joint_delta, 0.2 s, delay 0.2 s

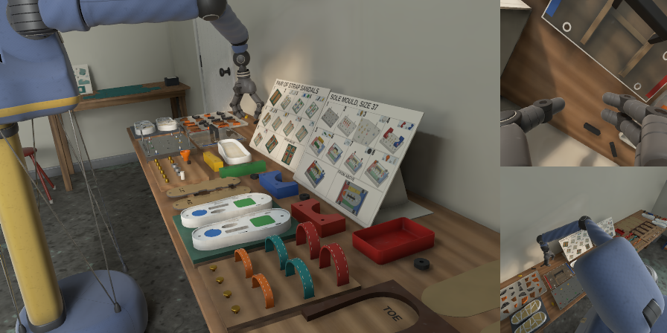R joints 90 25 -109 81 -69 2 32, 879 -120 66, 4 3 -100, -42 91 1, 61, tips 0 -42 168, 15 40 169, -15 41 170. Torso joints 784. Base. Camera -34 -1858 474, 43 84 -32, 87 -48 -9

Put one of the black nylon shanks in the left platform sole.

R496397489352507541438499t500500500i500500500m500500501 T497 B500500500
